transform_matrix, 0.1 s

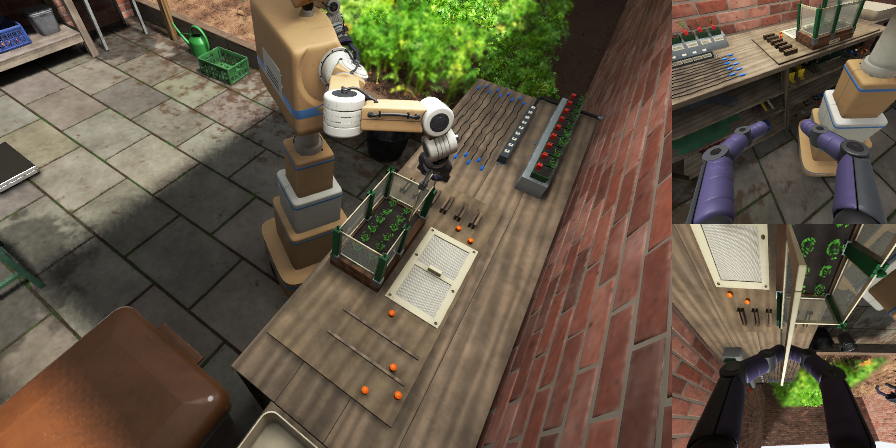R 175 -574 360, 41 29 -87, -52 85 4, 0, tips 0 -5 144, 0 8 146. L 370 339 239, 1 -86 -51, -100 -1 0, 38, tips 0 28 146, 0 -27 146. Base. Camera -432 -1109 1073, 29 54 -79, 90 -43 4
right matrix: -0.748 -0.525 0.406 0.175 -0.436 0.850 0.295 -0.574 -0.500 0.043 -0.865 0.360; gripper: 0.000; thumb: 0.000 -0.005 0.144; index: 0.000 0.008 0.146
left matrix: 0.004 -1.000 0.008 0.370 -0.514 -0.009 -0.858 0.339 0.858 -0.001 -0.514 0.239; gripper: 0.038; thumb: 0.000 0.028 0.146; index: 0.000 -0.027 0.146
base: 0.000 0.000 0.000

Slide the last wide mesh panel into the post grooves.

right matrix: -0.748 -0.524 0.407 0.175 -0.436 0.851 0.294 -0.574 -0.500 0.043 -0.865 0.355; thumb: 0.000 0.028 0.119; index: 0.000 -0.041 0.101
left matrix: 0.004 -1.000 0.008 0.369 -0.514 -0.009 -0.858 0.339 0.858 -0.001 -0.514 0.239; gripper: 0.039; index: 0.000 -0.028 0.147
